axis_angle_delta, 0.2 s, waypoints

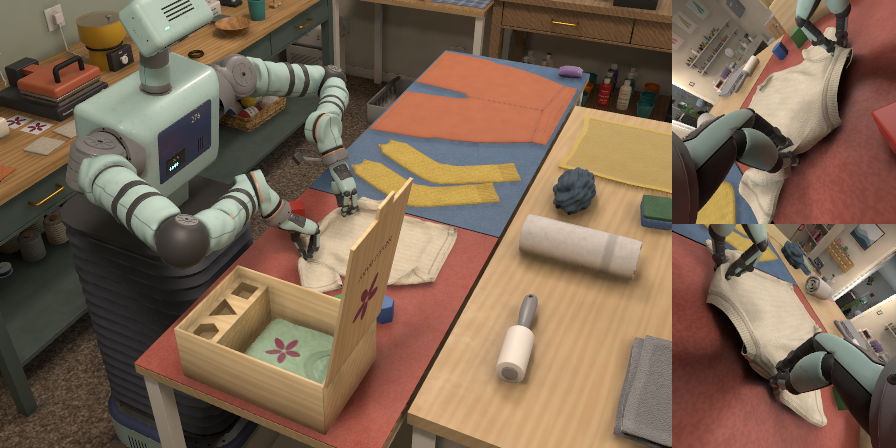R 409 -5 22, 3 2 -100, 90 43 3, 0, tips 14 32 105, 18 43 106, 3 37 105. L 410 177 20, 3 -1 -100, -88 47 -3, 0, tips 13 -29 105, 18 -41 105, 3 -42 106. Base. Camera 1076 -1083 1004, -39 71 -58, 89 46 -3

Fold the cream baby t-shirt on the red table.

right position: 0.0 0.0 0.0; rotation: -0.21 -0.62 -0.75 0.8; thumb: -0.1 -0.4 -0.1; index: 0.0 1.0 0.1; middle: 0.0 1.7 0.1
left position: 0.0 0.0 0.0; rotation: 0.77 0.48 -0.41 0.1; thumb: 0.0 0.1 -0.2; index: 0.0 -1.0 0.0; middle: 0.0 -1.5 0.0
base: 0.0 0.0 0.1
